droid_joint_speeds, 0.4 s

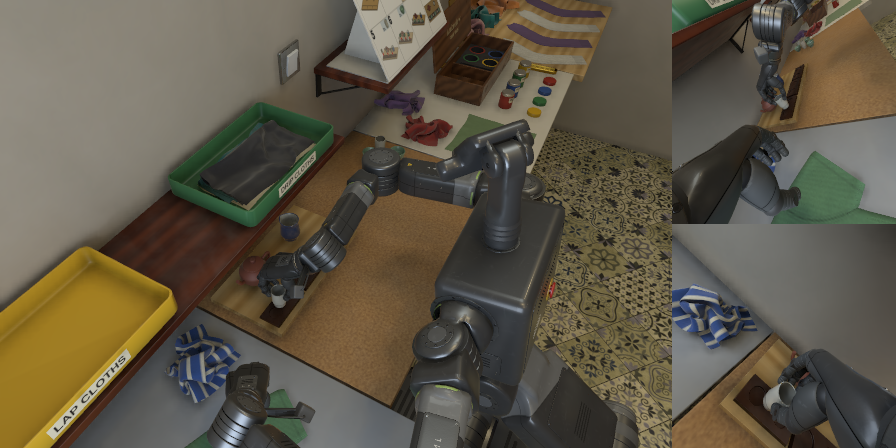R joints 95 -2 -87 95 44 -91 86, 483 149 81, 6 1 -100, 98 16 6, 28, tips 15 28 124, 21 69 125, 4 71 125, -13 65 121, -28 67 109. L joints 70 108 -63 117 132 -56 -57, 349 394 124, 6 -8 -99, -56 82 -10, 46, tips 15 -16 124, 21 -77 125, 4 -78 125, -13 -78 122, -28 -80 109. Torso joints 175. Base. Camera 13 690 1047, 35 -60 -72, -87 -49 0

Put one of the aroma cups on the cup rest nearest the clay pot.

[-0.02, -0.13, -0.01, -0.15, -0.03, 0.02, -0.02, 0.87, 0.000, 0.000, 0.000, 0.000, 0.000, 0.000, 0.000, 0.000, 0.000, 0.000, 0.000, 0.000, 0.000, 0.000, 0.000, 0.00, 0.00, 0.00, 0.00, 0.00, 0.00, 0.00, 0.52, 0.000, 0.000, 0.000, 0.000, 0.000, 0.000, 0.000, 0.000, 0.000, 0.000, 0.000, 0.000, 0.000, 0.000, 0.000, 0.000, 0.000, 0.000, 0.000]
